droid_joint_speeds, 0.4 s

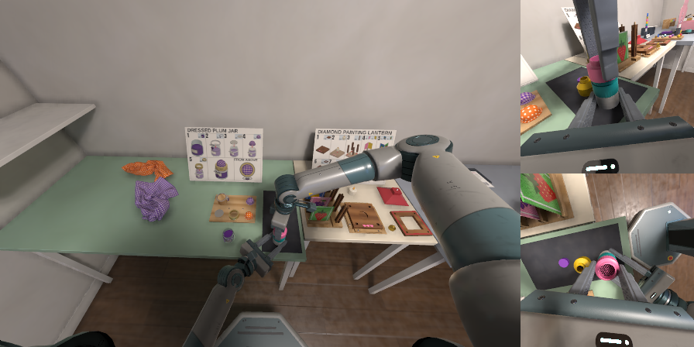R joints 82 25 -112 117 -108 71 -152, 467 -75 91, 0 0 -100, -93 36 0, 53. L joints -16 1 -24 108 -140 30 -48, 466 -74 19, 67 -67 -31, -71 -71 0, 50. Torso joints 802. Base. Camera 135 0 747, 70 1 -71, 1 -100 0

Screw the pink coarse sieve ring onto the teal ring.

[-0.09, 0.02, 0.09, -0.03, -0.04, 0.08, 0.71, 0.61, 0.00, 0.00, 0.00, 0.00, 0.00, 0.00, 0.00, 0.68, 0.000, 0.000, 0.000, 0.000]
